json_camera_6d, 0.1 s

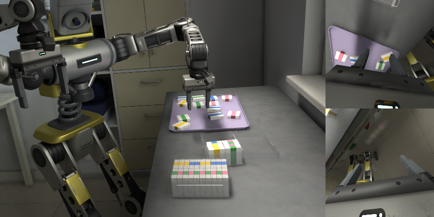R -293 -32 805, 8 94 33, -57 31 -76, 110. L 134 -11 1214, 5 88 47, -99 10 -7, 58. Base. Camera 518, -8 -94 -33
{"right": {"position": [-0.293, -0.032, 0.805], "rotation": [0.818, 0.123, -0.562, -0.569, 0.315, -0.760], "gripper": 0.110}, "left": {"position": [0.134, -0.011, 1.214], "rotation": [0.111, 0.460, -0.881, -0.993, 0.097, -0.074], "gripper": 0.058}, "base": [0.000, 0.000, 0.000]}

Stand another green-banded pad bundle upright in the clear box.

{"right": {"position": [-0.293, -0.031, 0.805], "rotation": [0.818, 0.123, -0.562, -0.569, 0.315, -0.760], "gripper": 0.110}, "left": {"position": [0.122, -0.013, 1.246], "rotation": [0.123, 0.595, -0.794, -0.992, 0.098, -0.081], "gripper": 0.058}, "base": [0.000, 0.000, 0.000]}
